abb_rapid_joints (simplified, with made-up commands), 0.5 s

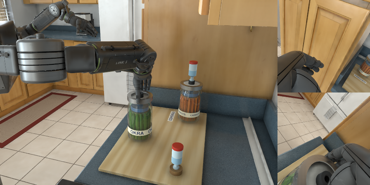R joints 101 54 -107 86 124 -56 -49, 558 -224 184, 0 0 -100, 34 94 0, 81, tips 13 -15 100, 18 91 103, 4 89 105, -10 86 102, -23 82 89. L joints 10 80 20 131 91 -64 85, 436 250 360, 19 -78 -60, -94 -32 13, 81, tips 13 10 103, 18 -89 104, 3 -89 105, -11 -90 102, -24 -88 86. Torso joints 814. Base. Camera 322 -952 509, 29 88 -38, 95 -31 0
T_ROB_R: MoveAbsJ [101.5,54.2,-106.6,86.1,124.5,-56.3,-49.4], v10, fine, tool0;
T_ROB_R: g_MoveTo 80.6;
T_ROB_R: Set_thumb [12.6,-15.2,100.2];
T_ROB_R: Set_index [17.7,91.0,103.5];
T_ROB_R: Set_middle [3.5,89.1,104.9];
T_ROB_R: Set_ring [-10.1,85.7,102.0];
T_ROB_R: Set_little [-23.1,81.7,89.0];
T_ROB_L: MoveAbsJ [10.0,80.3,20.1,131.3,91.4,-63.9,84.7], v10, fine, tool0;
T_ROB_L: g_MoveTo 80.6;
T_ROB_L: Set_thumb [12.6,10.3,103.3];
T_ROB_L: Set_index [17.8,-89.0,104.3];
T_ROB_L: Set_middle [3.3,-89.5,105.3];
T_ROB_L: Set_ring [-10.6,-90.1,102.1];
T_ROB_L: Set_little [-23.7,-87.8,85.8];
Set_torso [814.1];
Set_base [0.0,0.0,0.0];

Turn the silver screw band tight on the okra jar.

T_ROB_R: MoveAbsJ [103.7,55.8,-109.3,90.4,119.1,-50.8,-37.1], v40, fine, tool0;
T_ROB_R: g_MoveTo 75.1;
T_ROB_R: Set_thumb [12.7,-2.5,104.4];
T_ROB_R: Set_index [16.9,81.4,106.6];
T_ROB_R: Set_middle [3.5,84.4,106.3];
T_ROB_R: Set_ring [-10.2,82.3,102.7];
T_ROB_R: Set_little [-23.2,84.1,87.8];
T_ROB_L: MoveAbsJ [10.0,80.5,20.0,131.3,91.4,-63.8,84.7], v10, fine, tool0;
Set_base [0.1,-0.1,0.0];
